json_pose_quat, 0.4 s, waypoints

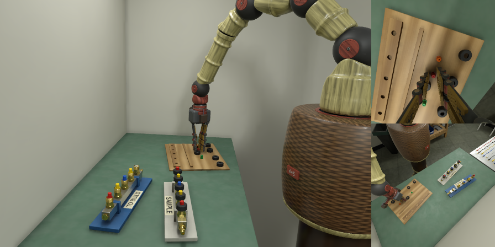R 323 -565 873, -1 1 -100, -98 -19 0, 20. Base. Camera 771 769 1333, -27 -93 -24, -96 27 3
{"arm": {"position": [0.323, -0.565, 0.873], "rotation": [0.002, -0.771, 0.637, 0.005], "gripper": 0.020}, "base": [0.000, 0.000, 0.000]}

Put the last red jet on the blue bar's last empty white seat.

{"arm": {"position": [0.323, -0.565, 0.872], "gripper": 0.008}}
